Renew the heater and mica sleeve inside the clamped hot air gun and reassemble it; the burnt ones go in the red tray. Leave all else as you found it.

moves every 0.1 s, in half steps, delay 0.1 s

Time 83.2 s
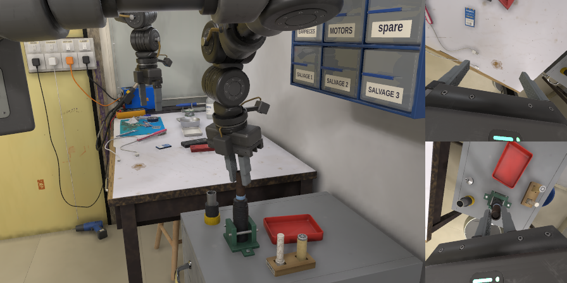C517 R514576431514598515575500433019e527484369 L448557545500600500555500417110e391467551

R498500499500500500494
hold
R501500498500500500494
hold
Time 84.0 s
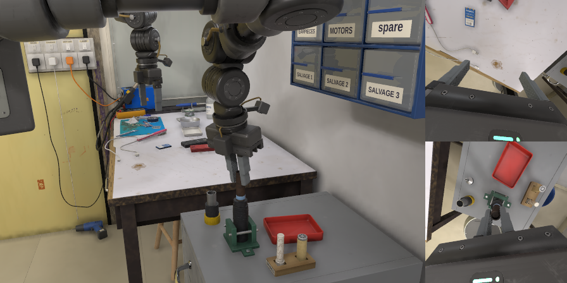C517 R514576431514598515575500433018e527484369 L448557545500600500555500417110e391467551

R500480500
R500472500
R498462499
R498458499e498466499
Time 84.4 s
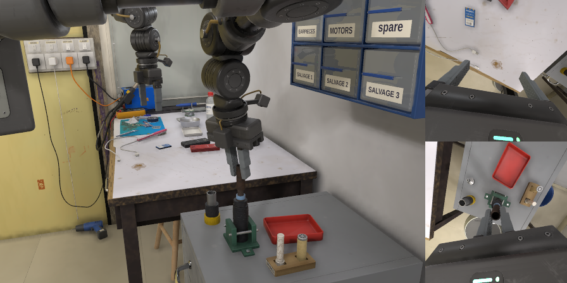C517 R514571431514598515575500433018e527481369 L448557545500600500555500417110e391467551

R500454500e497458497
R500456500
R500456500
R502456501
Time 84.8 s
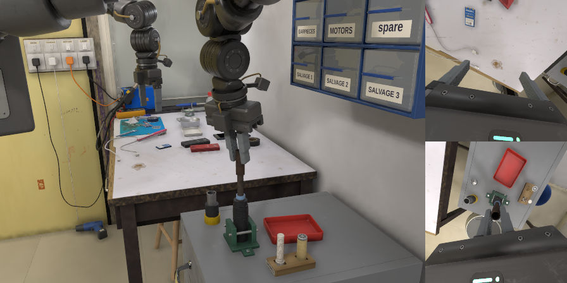C517 R514560431514598515575500433018e526473368 L448557545500600500555500417110e391467551

R506464502500498500500
R513474505
R525494512500496500500
R537514516500496500500
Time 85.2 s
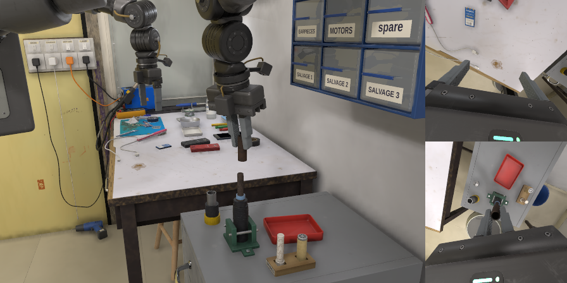C517 R517556432514598516576500435018e526470367 L448557545500600500555500417110e391467551

R548540521500494500500
R554558526500492500500
R556574526500492500500
R558582527501490498500e501550520
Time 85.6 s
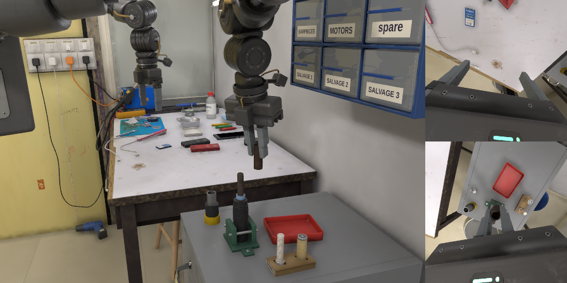C517 R527567437512598516579500438018e527478370 L448557545500600500555500417110e391467551

R555588524503490499500e499554523 Le502502501
R549590523503490499500e496556526
R540590518501492498500
R531588514501492498500
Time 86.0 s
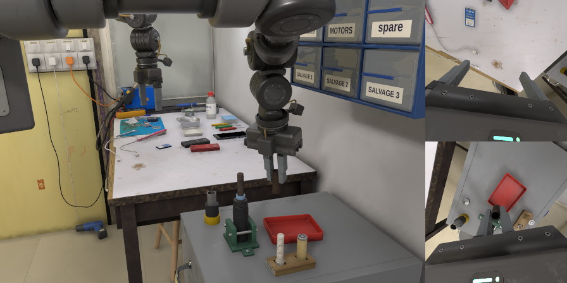C517 R537585441511598517583500444018e526489375 L448557545500600500555500417110e391467551

R522572511501492498500
R514556508
R507534503500496500500
R502520501
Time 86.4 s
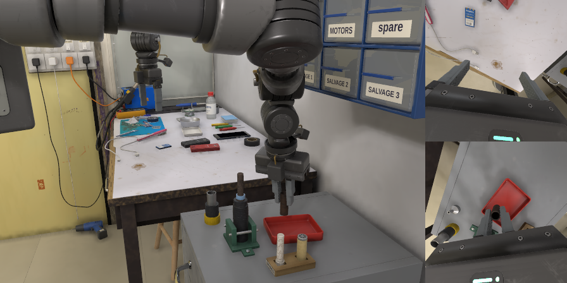C517 R541598443511598517585500447018e524498379 L448557545500600500555500417110e391467551

R500508500
hold
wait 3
R500502500
R500506500
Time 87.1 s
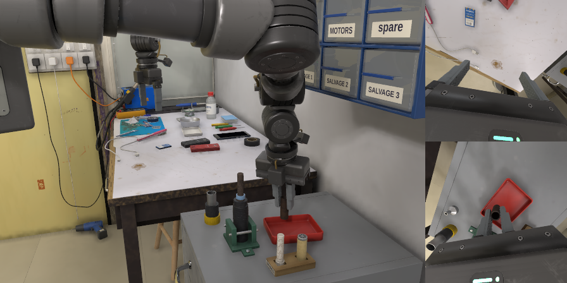C517 R541598443511598517585500448018e524499379 L448557545500600500555500417110e391467551

R500514500
R500520500
R500524500
R500522500
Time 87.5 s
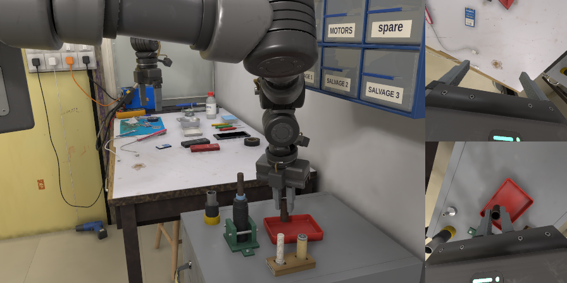C517 R541601443511598517585500448018e523501380 L448557545500600500555500417110e391467551

R500518500
R498514499
R500508500
R500504500
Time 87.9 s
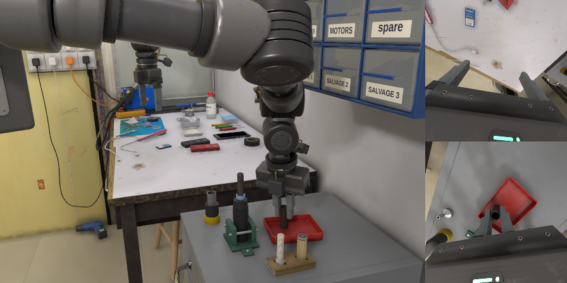C517 R541605443511598517585500448018e523504380 L448557545500600500555500417110e391467551

hold
hold
hold
R500500500500500500515
hold
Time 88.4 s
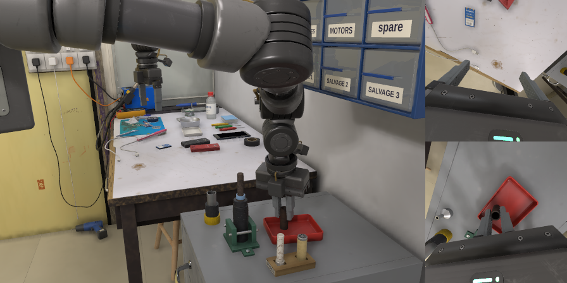C517 R541605443511598517585500448018e523504380 L448557545500600500555500417110e391467551

hold
hold
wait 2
R500494500
R500486500
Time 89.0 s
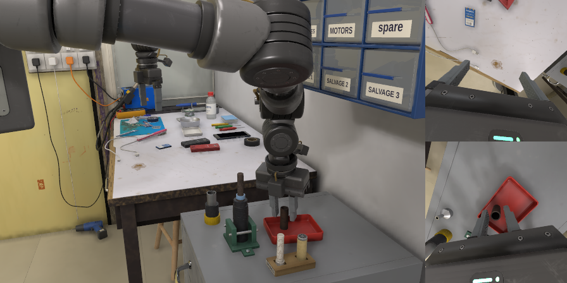C517 R541605443511598517585500448033e523503380 L448557545500600500555500417110e391467551

R500470500e506474496
R498454499e508462490
R496436499500502500500e510456485
R493422495500504500500e511448483
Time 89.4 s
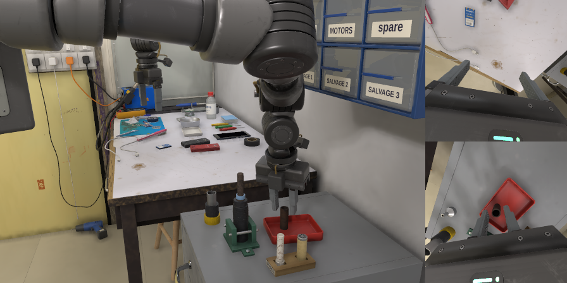C517 R541596443511598517585500447033e524497378 L448557545500600500555500417110e391467551

R486412492500508500500
R474408490500508500500
R462412483500510500500
R449414478500510500500
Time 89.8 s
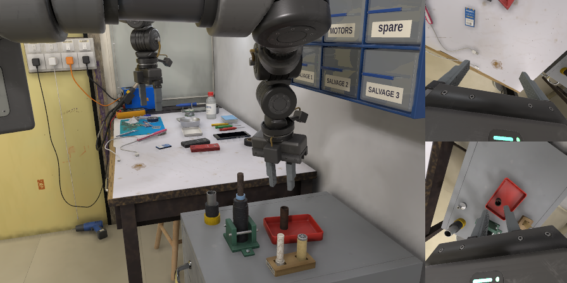C517 R537581441512598517582500443033e526486373 L448557545500600500555500417110e391467551

R438426471499510502500e504446469
R431440469499510502500
R430460466499510502500
R434480470500508500500
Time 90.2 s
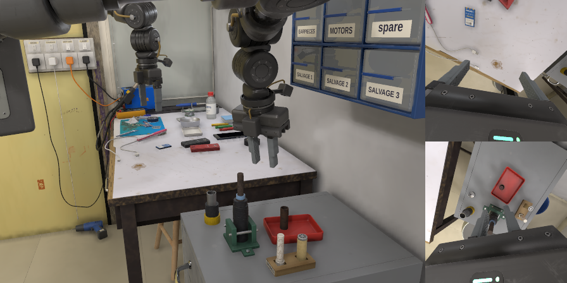C517 R525566435514598517578500437033e527477368 L448557545500600500555500417110e391467551

R449506476500506500500
R463526484499506502500
R478544489
R487556495
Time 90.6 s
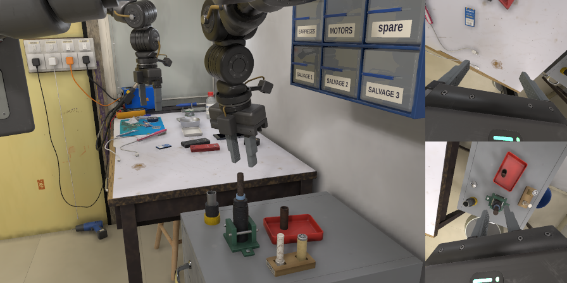C517 R515568431514598516575500434033e527480368 L448557545500600500555500417110e391467551

R496560499e501538509
R500560500
R500554500
R498544499
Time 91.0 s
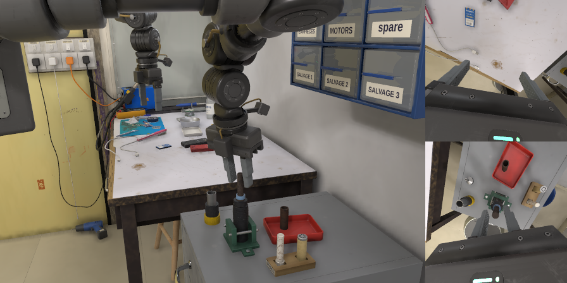C517 R514582431514598516575500434033e527488369 L448557545500600500555500417110e391467551

R500528500
R500516500
R500506500
hold
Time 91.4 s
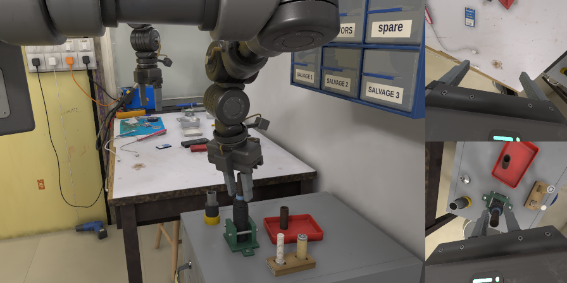C517 R514586431514598516575500434033e527491370 L448557545500600500555500417110e391467551

hold
R500500500
hold
hold
R500500500500500500495
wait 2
R498500499500500500495
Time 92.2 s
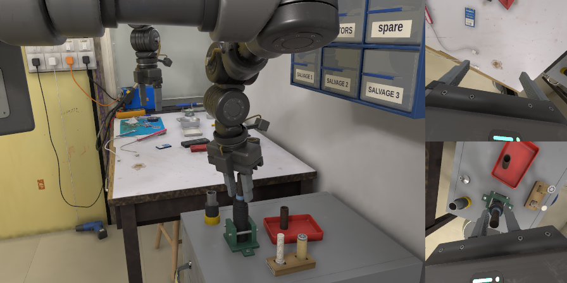C517 R514586431514598516575500434028e527491370 L448557545500600500555500417110e391467551

hold
R500500500500500500495
hold
R500500500500500500495
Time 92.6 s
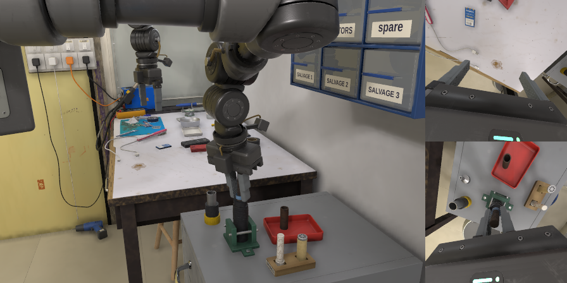C517 R514586431514598516575500434019e527491370 L448557545500600500555500417110e391467551

hold
hold
R500500500500500500505
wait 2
R500496500
R500490500
R500478500
R500468500
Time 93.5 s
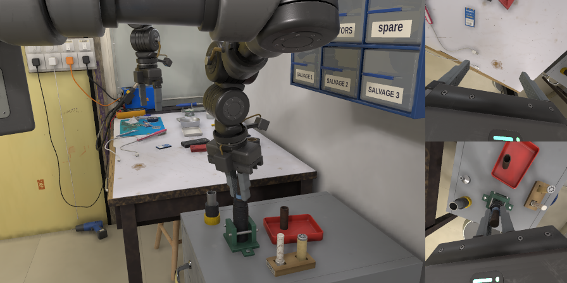C517 R514585431514598516575500434019e527490369 L448557545500600500555500417110e391467551

R500460500
R498456499
R501452498e500462500
R500450500e500456496
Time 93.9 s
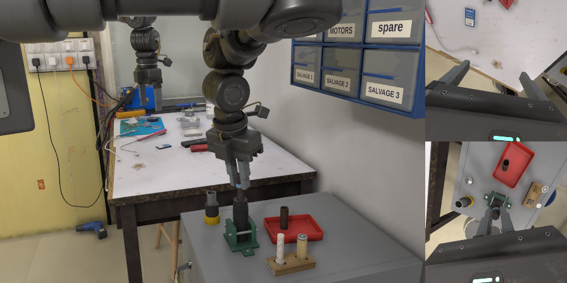C517 R514576431514598516575500434019e527484369 L448557545500600500555500417110e391467551

R500452500
R499456497
R504456495500502500500
R508466490
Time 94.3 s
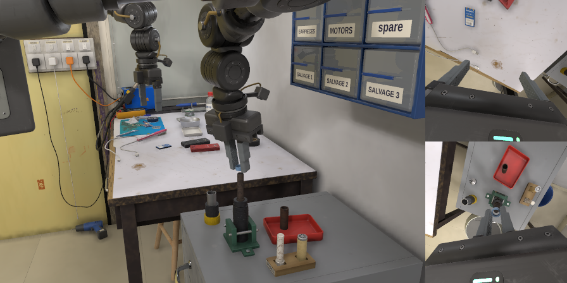C517 R514567431514598516575500434019e527477367 L448557545500600500555500417110e391467551

R515482478500502500500
R523500468500502500500
R535524454500504500500
R541546445500504500500
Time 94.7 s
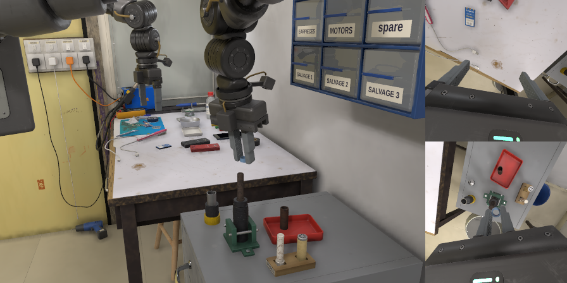C517 R518564426514598516574500433019e528477360 L448557545500600500555500417110e391467551

R546566438500506500500e504540439
R546576438500506500500
R542580443501506498500
R534580451501506498500
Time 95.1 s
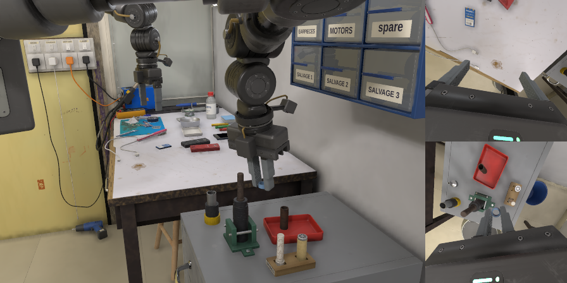C517 R527577414514598515571500430019e528486348 L448557545500600500555500417110e391467551

R525568463
R518554475500504500500
R510534487
R504518495
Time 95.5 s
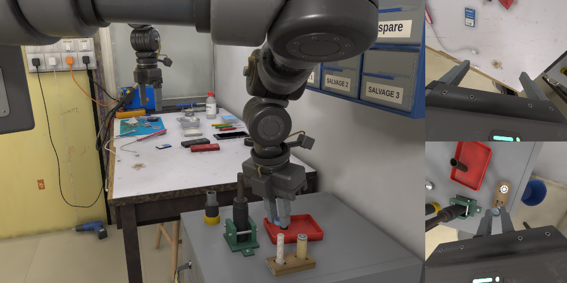C517 R532591407515598514569500427019e527494343 L448557545500600500555500417110e391467551

R501508498
R500502500
hold
hold
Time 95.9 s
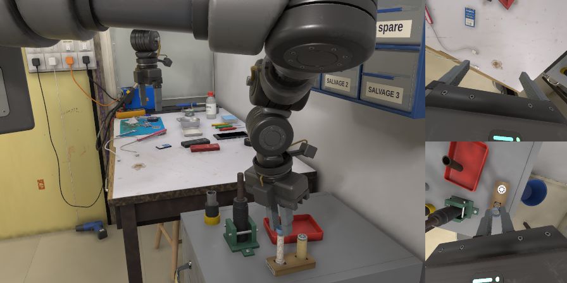C517 R532592406515598514569500427019e527495343 L448557545500600500555500417110e391467551

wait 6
R500502500
R498508499
R498512499
R498512499
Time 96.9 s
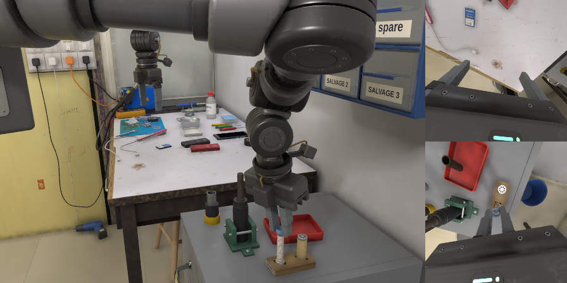C517 R532594406515598515569500427019e527495343 L448557545500600500555500417110e391467551

R500510500
R500508500
hold
R500502500
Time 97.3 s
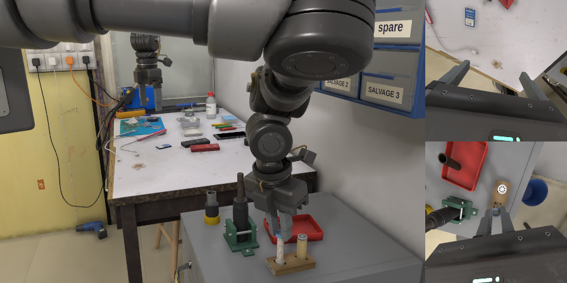C517 R532595406515598514569500427019e527497343 L448557545500600500555500417110e391467551

hold
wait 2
R500504500
R500508500
R500518500e500506506
